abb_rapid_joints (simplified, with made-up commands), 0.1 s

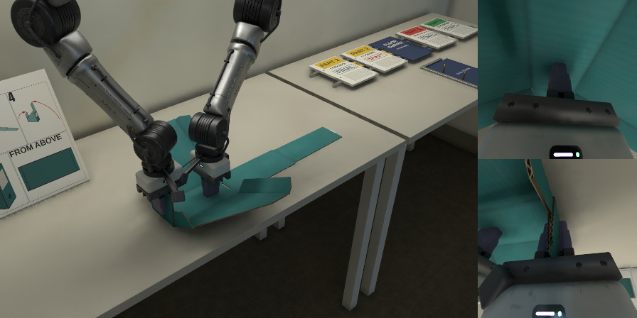R joints -38 12 -16 86 0 -46 29, 37 -227 39, 0 2 -100, -18 -98 -2, 10. L joints -6 -8 -72 48 -10 -54 -23, 63 -90 15, 0 0 -100, -98 18 0, 0. Torso joints 661. Base. Camera 745 -829 781, -52 65 -56, 78 63 0
T_ROB_R: MoveAbsJ [-38.1,11.8,-15.5,85.7,0.3,-45.6,29.4], v10, fine, tool0;
T_ROB_R: g_MoveTo 10.3;
T_ROB_L: MoveAbsJ [-5.5,-8.3,-71.8,47.7,-9.7,-54.3,-22.9], v10, fine, tool0;
T_ROB_L: g_MoveTo 0.0;
Set_torso [660.6];
Set_base [0.0,0.0,0.0];

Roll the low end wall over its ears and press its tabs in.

T_ROB_R: MoveAbsJ [-36.9,10.8,-15.4,82.9,-1.1,-44.5,29.8], v150, fine, tool0;
T_ROB_R: g_MoveTo 8.6;
T_ROB_L: MoveAbsJ [-5.2,-8.8,-71.9,45.6,-9.7,-52.8,-22.8], v100, fine, tool0;
T_ROB_L: g_MoveTo 0.4;
Set_torso [658.4];
